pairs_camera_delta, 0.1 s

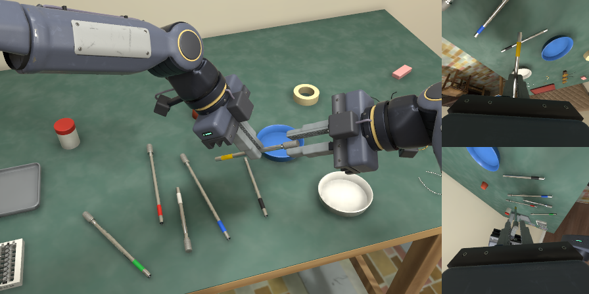R 118 -6 689, -77 16 62, -5 95 -31, 19. L 56 3 732, 56 62 56, 29 -77 57, 7. Camera 655, -2 -71 -70

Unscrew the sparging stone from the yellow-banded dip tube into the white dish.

R: position x=+0 y=+0 z=+0 rotation rx=-24.5 ry=+5.1 rz=+19.5 | L: position x=+0 y=+0 z=+0 grip=-7
